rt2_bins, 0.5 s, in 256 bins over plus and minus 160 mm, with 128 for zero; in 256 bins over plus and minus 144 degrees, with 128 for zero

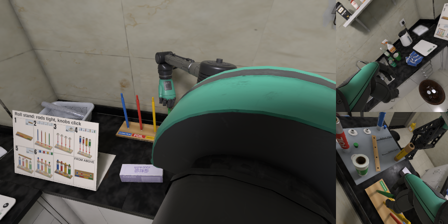R 337 -676 1034, 22 -27 -94, -59 73 -35, 11, tips 15 29 124, 15 65 126, 6 44 74, -10 40 66, -21 39 60. L 386 300 1253, -1 0 -100, -99 -14 1, 30, tips 15 -24 125, 24 -69 126, 6 -69 126, -10 -41 66, -21 -39 59. Base. Head -63 38. Camera 40 -77 1506, 35 -70 -62, -89 -45 0

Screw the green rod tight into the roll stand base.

0 128 128 129 128 128 128 249 128 132 128 129 123 128 128 128 128 128 128 128 128 128 128 128 128 128 128 128 128 176 128 128 128 128 128 128 128 128 128 128 128 128 128 128 128 128 128 128 128 128
